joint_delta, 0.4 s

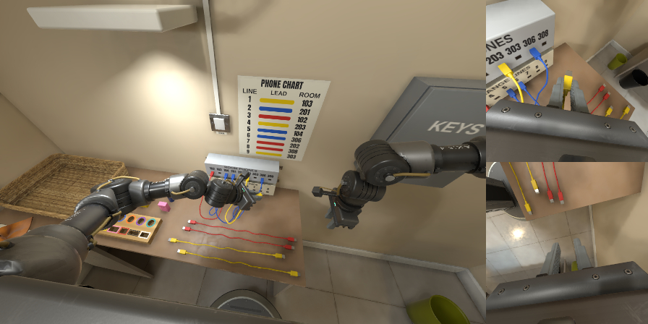R joints 100 39 -117 127 -69 -6 88, 412 -259 1026, 0 0 -100, 100 -5 0, 26. L joints 52 29 -78 110 -32 -37 75, 509 -4 985, 43 -63 -64, -82 -57 0, 14. Torso joints 874. Base. Camera 131 11 1572, 69 9 -72, 12 -99 0

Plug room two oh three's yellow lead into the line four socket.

R501499501501499501501500 L475545528512546395554486 T499
